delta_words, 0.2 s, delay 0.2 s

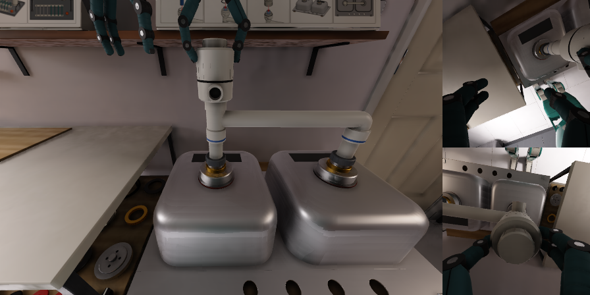R -13 -15 357, 0 100 -1, -98 0 -20, 70, tips 0 -45 145, 12 42 146, -12 42 146. L -181 -29 353, 0 100 0, 87 0 -49, 93, tips 0 56 146, 12 -55 147, -12 -55 146. Base. Head 0 30. Camera 268, 0 50 87, 100 0 0

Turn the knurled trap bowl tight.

R right 0 cw 9 close 14t500524496i500481497m500481497 L right 0 open 1t500500500i500500500m500500500 B500500500
